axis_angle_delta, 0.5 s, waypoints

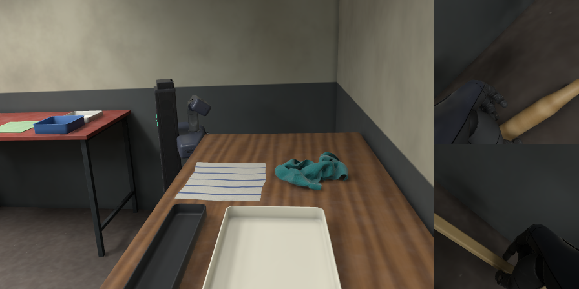R 573 -109 331, 0 0 -100, 97 -26 0, 10, tips 15 30 124, 15 64 125, 7 45 63, -10 43 56, -22 41 51. L 479 -99 58, 0 0 -100, -89 45 0, 37, tips 15 -11 124, 15 -82 125, 7 -44 75, -10 -40 66, -21 -39 59. Base. Camera -200 -2253 1351, 15 95 -28, 98 -17 -6

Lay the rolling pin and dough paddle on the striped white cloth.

right position: 0.0 0.0 0.0; rotation: -1.00 -0.04 -0.01 0.1; gripper: 0.0; thumb: 0.2 1.9 -0.7; index: 0.3 -1.9 -0.6; middle: 0.0 0.0 0.0; ring: 0.0 -0.1 0.0; little: 0.1 -0.1 0.1
left position: 0.2 0.0 -3.4; rotation: 0.08 0.11 0.99 0.5; gripper: 3.8; thumb: 0.0 0.1 0.0; index: 0.0 0.0 0.0; middle: 0.0 0.0 0.0; ring: 0.0 0.0 0.0; little: 0.0 -0.1 0.0
base: 0.1 0.0 0.0
